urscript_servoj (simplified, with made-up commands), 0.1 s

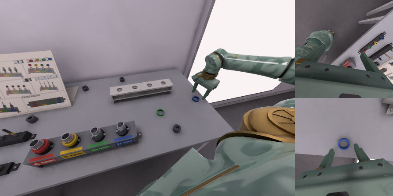R joints 80 102 -80 110 -118 95 -108, 337 -539 908, 0 0 -100, 100 -3 0, 62. L joints 154 88 -108 126 -139 163 -109, 312 401 1113, 0 1 -100, 98 19 0, 110. Torso joints 274. Base. Head -34 46. Camera 159 -46 1311, 58 -39 -72, -56 -83 0
right: servoj([1.4028, 1.7756, -1.4041, 1.9249, -2.0667, 1.6537, -1.8872])
right: rq_move(111)
left: servoj([2.6911, 1.5399, -1.8841, 2.1979, -2.4245, 2.8382, -1.8950])
left: rq_move(0)
set_torso([0.274])
set_base([0.000, 0.000, 0.0000])
set_head([-0.5999, 0.7987])

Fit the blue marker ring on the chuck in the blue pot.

right: servoj([1.3988, 1.7688, -1.4133, 1.9243, -2.0664, 1.6371, -1.8738])
set_base([0.000, 0.000, -0.0002])
